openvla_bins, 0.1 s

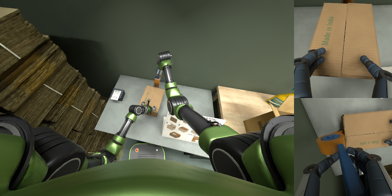R 109 -217 898, -15 52 84, -32 78 -54, 16, tips 0 -16 144, 12 17 147, -12 18 147. L 19 69 907, 15 -17 97, 95 30 -9, 84, tips 0 51 145, 12 -49 147, -12 -52 146. Base. Head 0 60. Camera 963, 0 -50 -87

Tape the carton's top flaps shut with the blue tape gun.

128 128 128 128 128 128 3 128 128 128 128 128 128 128 128 128 128 128 128 128 128 128 168 128 128 128 128 128 128 128 128 128 128 128 128 128 128
